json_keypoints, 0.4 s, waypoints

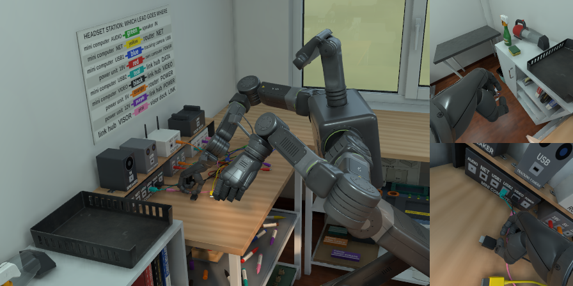R 554 -174 3, 5 16 -99, 96 -28 0, 0, tips 18 35 108, 19 57 108, 7 43 74, -10 40 66, -21 39 60. L 401 335 268, 35 -22 -91, -53 -85 0, 7, tips 17 -31 107, 18 -62 108, 6 -43 74, -10 -40 66, -22 -39 60. Base. Camera 331 1512 907, 6 -92 -38, -100 -5 -6
{"right": {"points": [548.2, -194.1, 120.8, 544.1, -171.6, 2.6, 563.3, -177.3, 2.5], "thumb": [18.1, 35.3, 107.7], "index": [18.8, 57.2, 107.9], "middle": [6.5, 43.1, 73.8], "ring": [-9.7, 39.8, 66.3], "little": [-21.5, 39.0, 59.6]}, "left": {"points": [359.0, 361.4, 377.0, 393.7, 324.0, 267.6, 407.7, 346.6, 267.6], "thumb": [17.3, -31.4, 106.7], "index": [17.8, -62.5, 107.6], "middle": [6.0, -43.4, 73.7], "ring": [-9.8, -40.2, 66.1], "little": [-21.7, -38.7, 59.6]}, "base": [0.0, 0.0, 0.000]}

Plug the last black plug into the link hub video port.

{"right": {"points": [534.2, -191.7, 124.1, 529.2, -169.5, 5.8, 549.0, -174.2, 5.8], "thumb": [17.1, 35.6, 106.9], "index": [18.8, 57.4, 107.9], "middle": [6.5, 43.1, 73.7], "ring": [-9.8, 39.9, 66.1], "little": [-21.2, 39.1, 59.7]}, "left": {"points": [358.9, 361.5, 377.1, 393.7, 324.1, 267.7, 407.6, 346.6, 267.7], "thumb": [17.1, -31.5, 106.6], "index": [17.4, -62.7, 107.5], "middle": [5.8, -43.7, 74.1], "ring": [-10.0, -40.2, 66.5], "little": [-21.5, -38.6, 59.6]}, "base": [0.1, 0.0, 0.000]}
